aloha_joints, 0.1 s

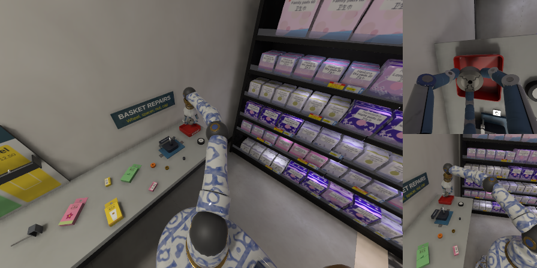R joints 59 71 78 46 -75 78 -160, 617 -418 80, 24 -18 -95, -79 53 -30, 46, tips 0 -30 147, 26 15 148, -28 16 148. Torso joints 479. Base. Camera -1 91 651, 53 -53 -66, -71 -71 0
[1.037, 1.241, 1.353, 0.801, -1.301, 1.366, -2.801, 0.32, 0.000, -0.030, 0.147, 0.026, 0.015, 0.148, -0.028, 0.016, 0.148, 0.479, 0.000, 0.000, 0.000]

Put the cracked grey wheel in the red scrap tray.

[1.056, 1.260, 1.335, 0.855, -1.304, 1.319, -2.732, 0.22, 0.000, -0.015, 0.142, 0.009, 0.005, 0.141, -0.010, 0.004, 0.141, 0.479, 0.000, 0.000, 0.000]
